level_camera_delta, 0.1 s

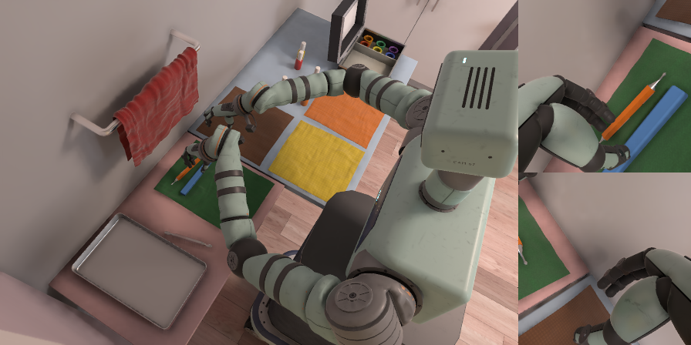R -34 906 700, -14 99 3, -97 -14 22, 46, tips 12 10 105, 18 68 105, 4 69 105. L -86 906 545, -2 99 -16, 83 -7 -55, 26, tips 12 -20 104, 18 -58 105, 3 -59 105. Base. Camera 969, 9 86 51, 99 -11 0

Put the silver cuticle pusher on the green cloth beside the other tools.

R500500500t500500500i500500500m500500500 L501502497499502498499t500500500i500500500m500500500 B500500500
